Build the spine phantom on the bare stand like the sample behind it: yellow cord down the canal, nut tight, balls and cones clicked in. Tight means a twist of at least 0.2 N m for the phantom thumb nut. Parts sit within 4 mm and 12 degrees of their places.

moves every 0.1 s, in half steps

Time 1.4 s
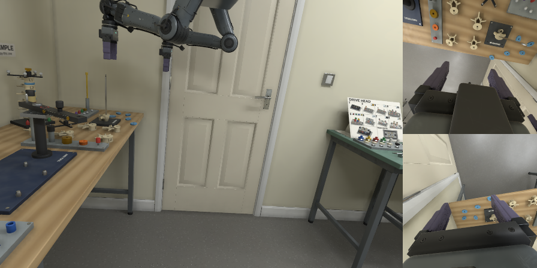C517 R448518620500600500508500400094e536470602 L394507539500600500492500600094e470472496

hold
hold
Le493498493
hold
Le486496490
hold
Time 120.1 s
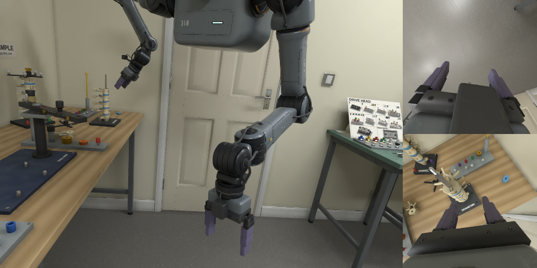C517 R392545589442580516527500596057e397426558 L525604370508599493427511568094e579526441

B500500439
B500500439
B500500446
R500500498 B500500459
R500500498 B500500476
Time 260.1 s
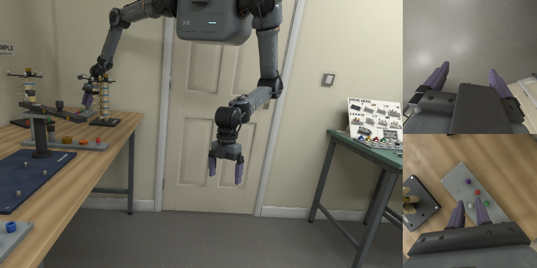C517 R331580606481591462410499544026e382453609 L531595436509599494421511560094e577517511

R502540498
R505544495
R502536500500500500500
R498528500
R500520500
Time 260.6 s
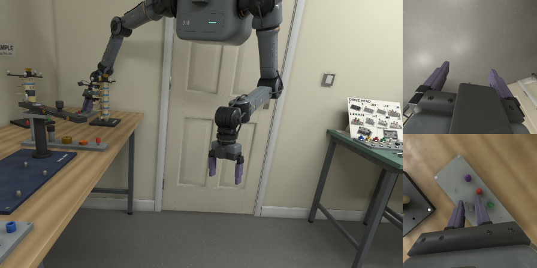C517 R331590606482591462410500543026e384465608 L531595436509599494421511560094e577517511

R500512500
hold
R500500500
R500500498500500500473
hold
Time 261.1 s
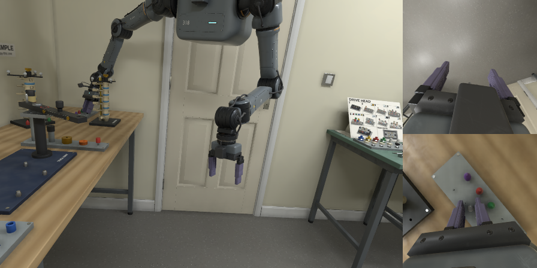C517 R331592606481591462410500544026e385467608 L531595436509599494421511560094e577517511

hold
hold
hold
hold
hold
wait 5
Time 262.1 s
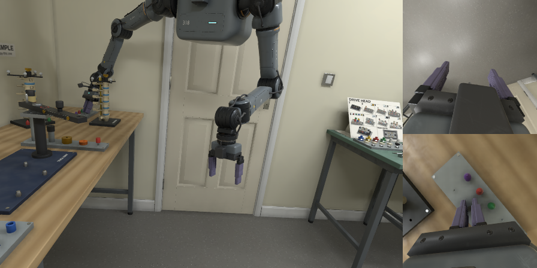C517 R331592606481591462410500544013e385467608 L531595436509599494421511560094e577517511

R510476501
R522452501500504500500
R538438500500508500500
R560436497500510498500
R572434495500510498500
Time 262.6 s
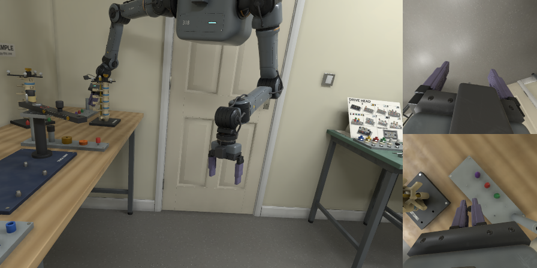C517 R342578605479591464413499549013e381448610 L531595436509599494421511560094e577517511

R572432495498510500500
R572432495498510500500
R572432495498510498500
R572432495500512498500e505428493
R570432496500512500500e509432495
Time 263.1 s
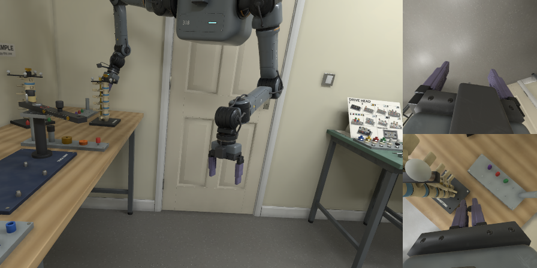C517 R362559604475591466419499558013e381425608 L531595436509599494421511560094e577517511

R570430492498510500500
R569430490498510498500
R567428486500512498500
R557428477500512500500
R539432462498510500500
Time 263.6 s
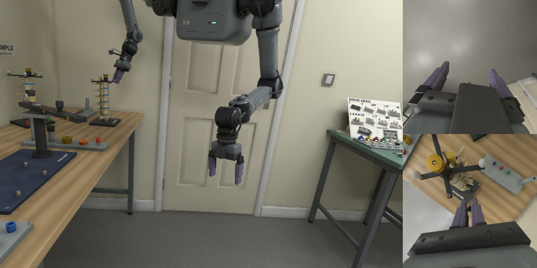C517 R379539599471591469426499567013e384406604 L531595436509599494421511560094e577517511

R519440453498510498500
R505454455500510498500
R501468464500508500500
R499484480
hold
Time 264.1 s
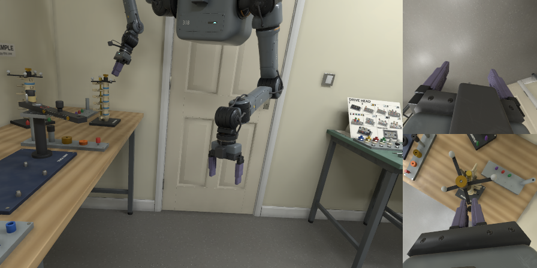C517 R381529590469591471430500572013e387394598 L531595436509599494421511560094e577517511

hold
hold
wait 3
R494502487
R488504475
R491508481
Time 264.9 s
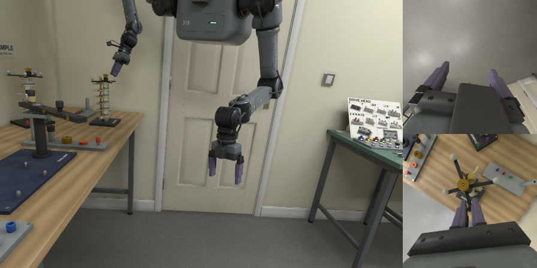C517 R379530588469591471430500572013e387394597 L531595436509599494421511560094e577517511

R497510494
hold
hold
hold
R502502500
R502506500
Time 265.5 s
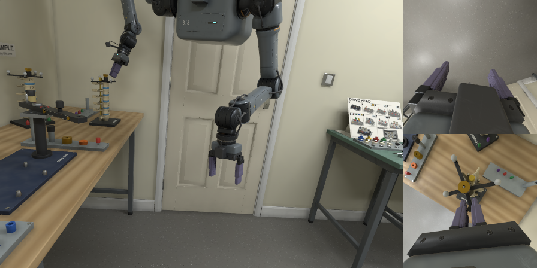C517 R379531587469591471430500572013e386395598 L531595436509599494421511560094e577517511

R500510500
R500512500
hold
R500502500
hold
hold
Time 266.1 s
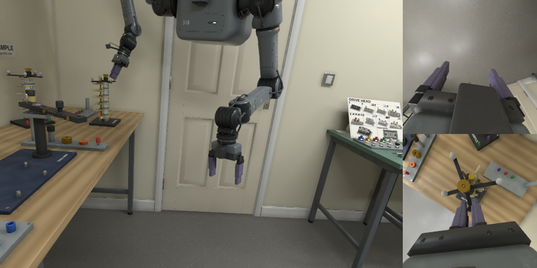C517 R379533587469591471430500572013e386397599 L531595436509599494421511560094e577517511

hold
R500512500
R500520500
R502516498
hold
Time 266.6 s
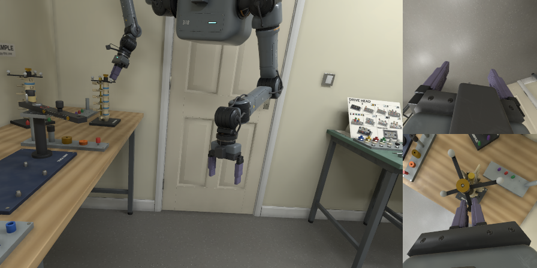C517 R379535587469590470430500572013e385399600 L531595437508599494421510560094e577517511

R500506498
R500496498
R500492498
R500492500
R500494500
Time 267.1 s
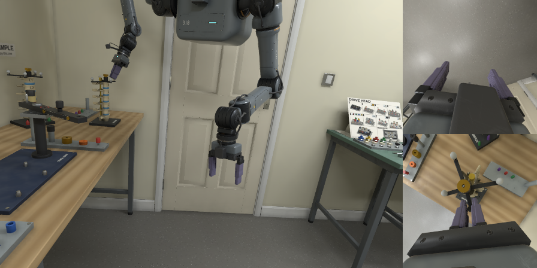C517 R379533587469591471430500572013e386397599 L531595436509599494421511560094e577517511

hold
hold
R500496500500500500511
hold
hold
hold
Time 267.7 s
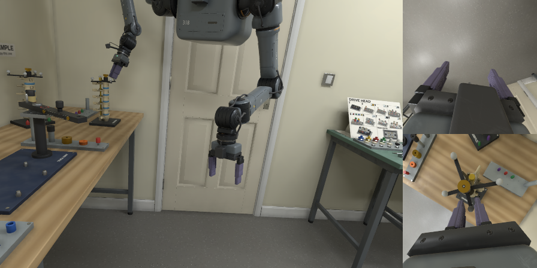C517 R379533587470591471430500572024e386397599 L531595436509599494421511560094e577517511

hold
R500500500
R505486505
R514464516
R501456532498502500500
R469464547496504503500
